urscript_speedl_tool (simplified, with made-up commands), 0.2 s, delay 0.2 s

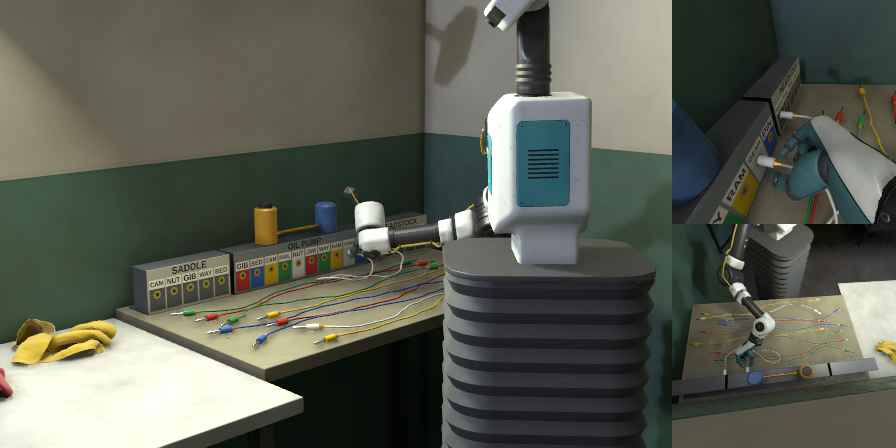R 56 573 2439, -47 72 51, 73 0 68, 12, tips 15 28 124, 15 65 125, 6 44 74, -10 40 65, -22 39 59. Base. Camera 1442, 0 20 98, 100 1 0

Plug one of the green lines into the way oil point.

speedl(in_tool([0.027, -0.036, -0.114, 0.19, 0.00, -0.19]), a=5)
rq_move(221)
set_thumb([0.000, 0.000, 0.000])
set_index([0.000, 0.000, 0.000])
set_middle([0.000, 0.000, 0.000])
set_ring([0.000, 0.000, 0.000])
set_little([0.000, 0.000, 0.000])
set_base([0.000, 0.000, 0.00])
